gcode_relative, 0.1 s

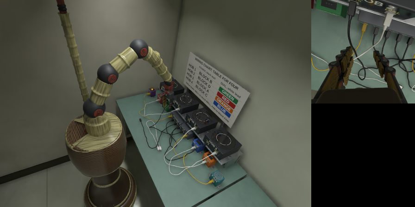R 611 206 201, 6 3 -100, 44 -90 0, 50. Base. Camera 124 -779 1164, 27 71 -65, 95 -30 7

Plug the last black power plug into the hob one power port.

G91 G1 X-19.3 Y5.4 Z-4.9 A-0.1 B0.2 C5.6 S50.1
